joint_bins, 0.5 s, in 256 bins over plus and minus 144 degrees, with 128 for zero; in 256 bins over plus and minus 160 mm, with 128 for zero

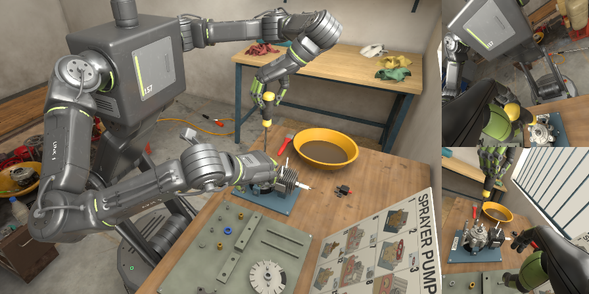R joints 44 46 -33 103 92 -68 -21, 477 -141 1013, -2 33 -95, 49 83 27, 46, tips 15 16 124, 23 77 125, 6 77 125, -10 40 66, -21 39 59. L joints 95 21 -80 75 130 -110 -95, 422 75 1110, -1 0 -100, 95 33 -1, 23, tips 14 -27 124, 20 -65 125, 4 -66 126, -13 -60 121, -28 -62 109. Torso joints 451. Base. Camera 651 -596 1476, -40 70 -60, 87 48 -2

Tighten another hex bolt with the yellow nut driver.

128 128 128 128 128 128 128 121 128 128 128 128 128 128 128 128 128 128 128 128 128 128 128 130 128 128 127 129 127 128 22 128 128 128 128 128 128 128 128 128 128 128 128 128 128 128 129 128 128 128
